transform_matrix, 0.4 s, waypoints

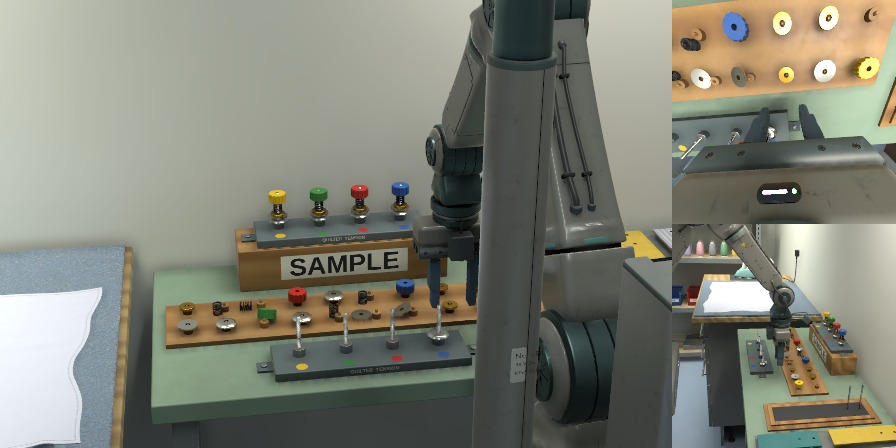R 509 -4 57, 0 0 -100, -9 -100 0, 42. Base. Camera -845 466 791, 90 -20 -40, -22 -97 -2
matrix: 0.996 -0.088 0.000 0.509 -0.088 -0.996 0.002 -0.004 -0.001 -0.002 -1.000 0.057; gripper: 0.042
base: 0.000 0.000 0.000

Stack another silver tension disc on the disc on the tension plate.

matrix: 0.996 -0.088 0.001 0.551 -0.088 -0.996 0.001 -0.070 0.001 -0.002 -1.000 0.054
